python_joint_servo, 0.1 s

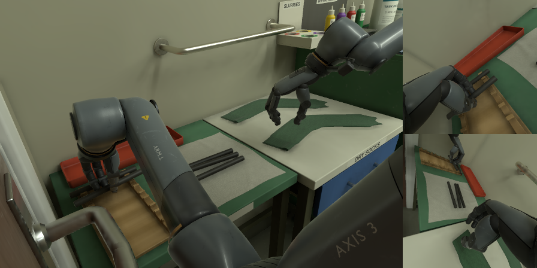R joints 50 79 -76 140 34 -50 58, 454 -112 102, 0 -2 -100, 84 55 -1, 31, tips 17 23 123, 26 71 124, 6 71 125, -15 71 121. L joints 18 29 -8 95 27 -71 8, 634 306 47, -1 0 -100, -99 13 1, 9, tips 17 -33 123, 25 -59 124, 6 -58 124, -13 -56 121. Torso joints 625. Camera 125 480 425, 66 -58 -48, -69 -72 -7
right.servo_j([0.877, 1.385, -1.322, 2.449, 0.598, -0.871, 1.009])
right.gripper.move(0.031)
right.move_thumb(0.017, 0.023, 0.123)
right.move_index(0.026, 0.071, 0.124)
right.move_middle(0.006, 0.071, 0.125)
right.move_ring(-0.015, 0.071, 0.121)
left.servo_j([0.322, 0.502, -0.143, 1.660, 0.472, -1.247, 0.145])
left.gripper.move(0.009)
left.move_thumb(0.017, -0.033, 0.123)
left.move_index(0.025, -0.059, 0.124)
left.move_middle(0.006, -0.058, 0.124)
left.move_ring(-0.013, -0.056, 0.121)
torso.move(0.625)

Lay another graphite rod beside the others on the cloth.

right.move_index(0.026, 0.070, 0.125)
left.servo_j([0.338, 0.511, -0.133, 1.681, 0.484, -1.286, 0.151])
left.gripper.move(0.000)
left.move_thumb(0.018, -0.044, 0.120)
left.move_index(0.025, -0.053, 0.122)
left.move_middle(0.006, -0.055, 0.123)
left.move_ring(-0.013, -0.055, 0.121)
